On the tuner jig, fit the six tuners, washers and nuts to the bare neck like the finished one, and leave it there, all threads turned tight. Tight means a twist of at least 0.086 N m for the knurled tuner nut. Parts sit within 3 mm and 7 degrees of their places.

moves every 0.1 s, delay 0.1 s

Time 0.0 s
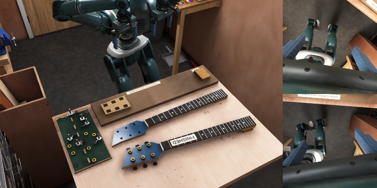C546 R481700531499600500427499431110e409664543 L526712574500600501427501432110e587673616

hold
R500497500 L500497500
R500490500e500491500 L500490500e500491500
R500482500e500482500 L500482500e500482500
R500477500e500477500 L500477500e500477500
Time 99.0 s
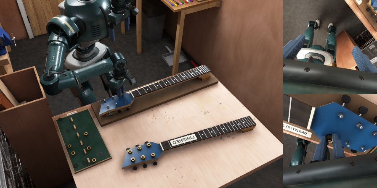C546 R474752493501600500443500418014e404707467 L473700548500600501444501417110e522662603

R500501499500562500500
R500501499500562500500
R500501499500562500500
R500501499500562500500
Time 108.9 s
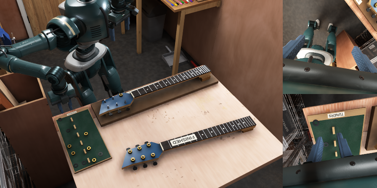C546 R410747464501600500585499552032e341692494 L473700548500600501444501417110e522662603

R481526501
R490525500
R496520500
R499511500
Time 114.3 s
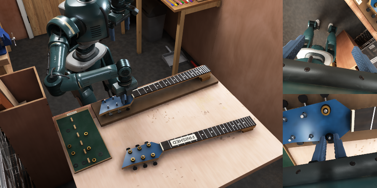C546 R480751479500600500585500552018e408708467 L473700548500600501444501417110e522662603

R500505500
R500505500
hold
hold
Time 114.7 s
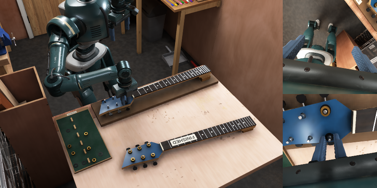C546 R480753479500600500585500552018e408709467 L473700548500600501444501417110e522662603

R500500500500500500510
R500500500500500500508
hold
hold
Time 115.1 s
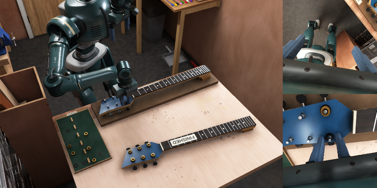C546 R480753479500600500585500552026e408709467 L473700548500600501444501417110e522662603

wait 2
R500494500
R499487499
R495483495500499500500
R489483491500496500503
R483489486500489500500
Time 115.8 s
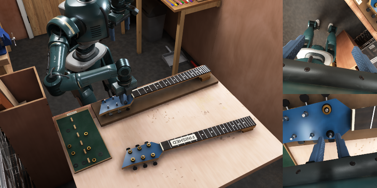C546 R480748479500600500585500553026e407708467 L473700548500600501444501417110e522662603

R479496482500481500500
R473500477500470500500
R467500472500462500500
R464501470500458500500
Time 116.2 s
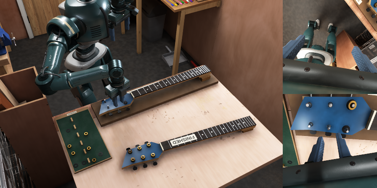C546 R471746471500600500568500573029e398706466 L473700548500600501444500417110e522662603

R464501470500457500500
R464501469500456500500
R464501469500456500500
R465501470500457500500
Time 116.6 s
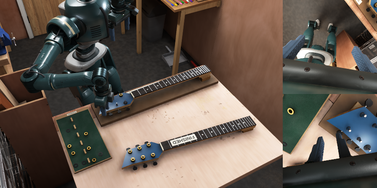C546 R456746459501600500513500599029e383704468 L473700548500600501444500417110e522662603

R467502472500459501500
R470505475500462501500
R474511478500466500500
R480519483500470500500
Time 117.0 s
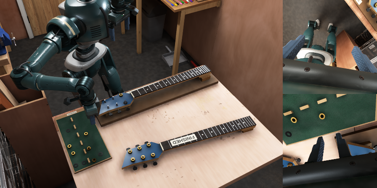C546 R442747447500600501456500590029e372702471 L473700548500600501444500417110e522662603

R486525489500476500500
R493524494500485500500
R497519498
R500510500
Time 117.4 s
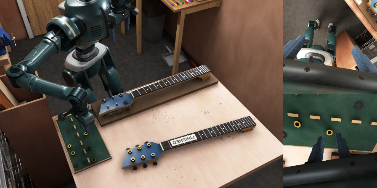C546 R436756442501600501428500570029e368702473 L473700548500600501444501417110e522662603

hold
hold
hold
R500505500499499500500
R500511500
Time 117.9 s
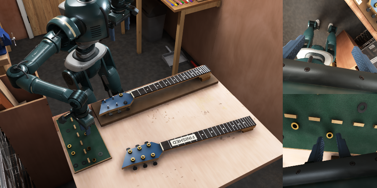C546 R436758442501600501428500569029e368702473 L473700548500600501444501417110e522662603

R499513500
R499511500
R500507500
hold
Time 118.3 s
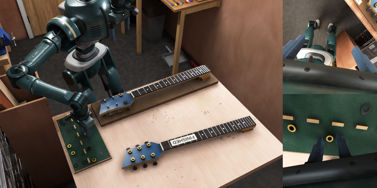C546 R436763442501600500427500569029e368703473 L473700548500600501444501417110e522662603

hold
R500500500500500500480
hold
hold
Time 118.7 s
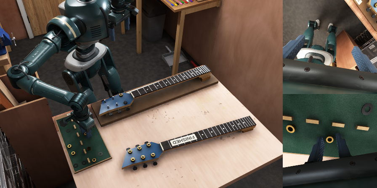C546 R436764442500600500427500569025e368703473 L473700548500600501444501417110e522662603

hold
hold
hold
R500493500500500500494
R500485500500499500500
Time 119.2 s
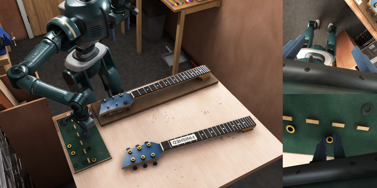C546 R436764442500600500427500569015e368703473 L473700548500600501444501417110e522662603

R502474501500492500500
R506467504500483500500
R513465511500471500500
R520470517500462500500e513497493
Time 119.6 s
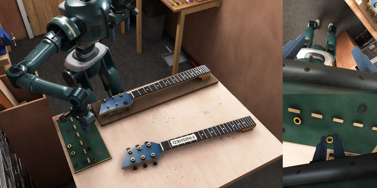C546 R437754442501600500420501559015e368702473 L473700548500600501444501417110e522662603

R526479523500457501500
R530488526500456500500
R532496528500455500500
R533499529500456500500
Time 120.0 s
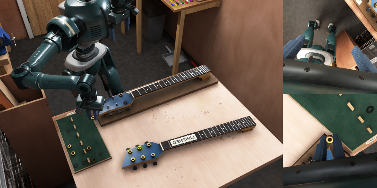C546 R447744451501600500400501504015e375702470 L473700548500600501444501417110e522662603

R533500529500456500500
R533500529501456500500
R532500528501456500500
R532500528500457500500e531501496
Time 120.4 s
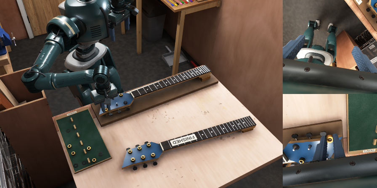C546 R460744463500600500418500443015e387704467 L473700548500600501444501417110e522662603

R531500527500459499500
R528500526500464499500
R523501521500475500500
R519502517500485500500
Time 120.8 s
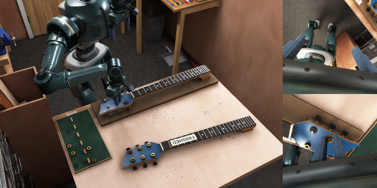C546 R473744475501600500463501407015e400705466 L473700548500600501444501417110e522662603

R514504512500493500500
R510505509
R505504505
hold
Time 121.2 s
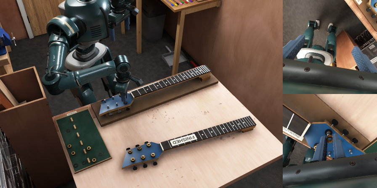C546 R479745480501600500477500403015e407706467 L473700548500600501444501417110e522662603

hold
hold
R500502500
R500504499
R499505499
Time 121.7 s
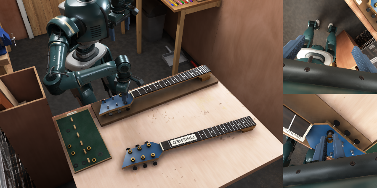C546 R480746481501600500477500403015e408706467 L473700548500600501444501417110e522662603

R499505499
R500505500
R500505500
R500506500
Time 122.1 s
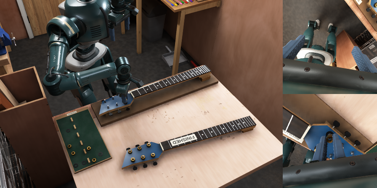C546 R480748480501600500477500403015e407707467 L473700548500600501444501417110e522662603

R500506500
R500505500
R500505500
R500504500
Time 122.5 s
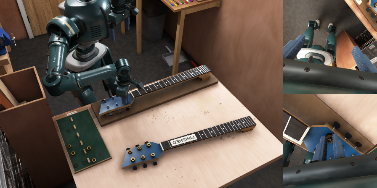C546 R480751480501600500477500403015e407708467 L473700548500600501444501417110e522662603

R500500500
hold
hold
hold
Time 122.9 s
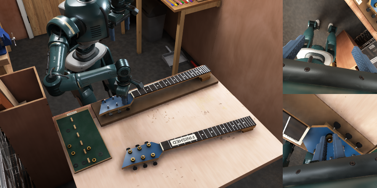C546 R480751480501600500477500403015e407708467 L473700548500600501444501417110e522662603

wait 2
R500500500501524500500
R500500500501547500500
R500500500501558500500
R500500501501559500500
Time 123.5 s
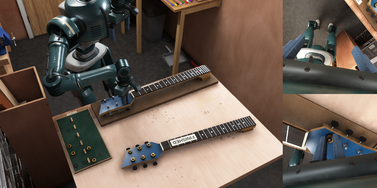C546 R480751481501600501447501415015e407709467 L473700548500600501444501417110e522662603

R500500501501559500500
R501500500501559500500
R501500500501559500500
R501500500500560500500
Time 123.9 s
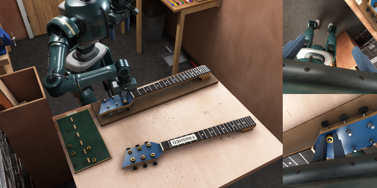C546 R480751481501600501401501484015e407710467 L473700548500600501444501417110e522662603

R501500500500559500500e501499500
R500500500500559500500
R500500500501559499500
R500500499501559500500
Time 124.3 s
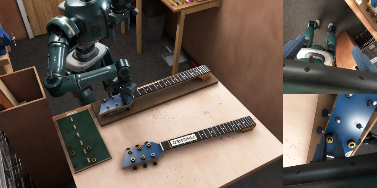C546 R480751481501600500423501564015e407710467 L473700548500600501444501417110e522662603

R500500499500559500500
R500500499500560500500
R500500499500560500500
R500500499500559500500
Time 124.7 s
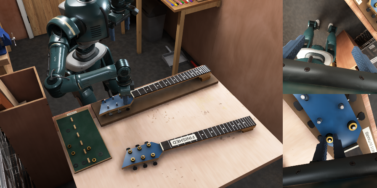C546 R480751480502600500498500600015e407711467 L473700548500600501444501417110e522662603

R500501499500559500500e501499500
R500501500500559500500
R500501500500559500500
R500501500501559500500
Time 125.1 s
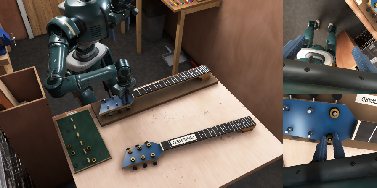C546 R480751480501600500574499567015e408712468 L473700548500600501444501417110e522662603

R500501500501559500500
R500501500500559500500
R500501500500559500500
R500501500501559500500
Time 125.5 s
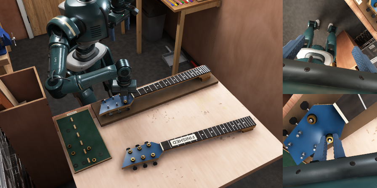C546 R480751480500600499599500488015e408713468 L473700548500600501444501417110e522662603

R500501500501559499500
R500501500500555500500
R500501500500536500500e500499500
R500501500500514500500
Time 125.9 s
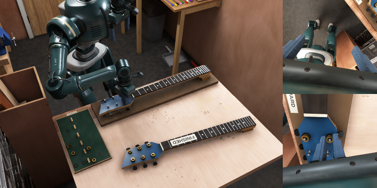C546 R480751480500600500558500419015e408715468 L473700548500600501444501417110e522662603

hold
hold
R500501500500476500510
R500500500500451500509
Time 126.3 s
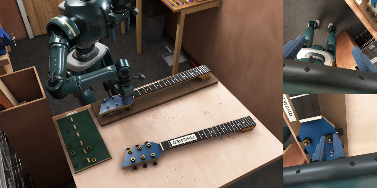C546 R480751480500600500548500412015e408714468 L473700548500600501444501417110e522662603

R500500500500439500500
R500500500500438500500
R500500500500438500500
R500499500500439500500
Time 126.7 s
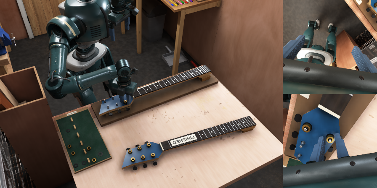C546 R480751480500600500596500471024e408713468 L473700548500600501444501417110e522662603

R500499500500439500500
R500500500500439500500
R500500500500439500500
R500500500500438500500
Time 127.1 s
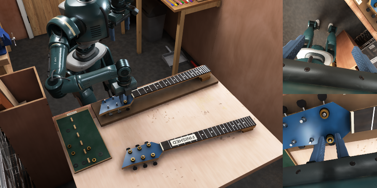C546 R480751480500600500583500556024e408712468 L473700548500600501444501417110e522662603

R500500500500438499500
R500500500500438499500
R500500500500439500500
R500500500500438500500
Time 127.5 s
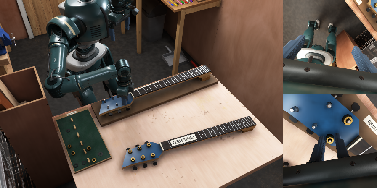C546 R480751480501600500509500600024e407712468 L473700548500600501444501417110e522662603

R501500500500439500500
R500500500500438500500
R500500500500438500500
R500500500500439500500
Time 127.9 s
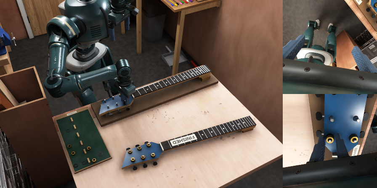C546 R480751480500600500428500569024e408711467 L473700548500600501444501417110e522662603

R500500500500439500500
R500500500500438500500
R500499500500438500500e500494499
R500499500500438500500
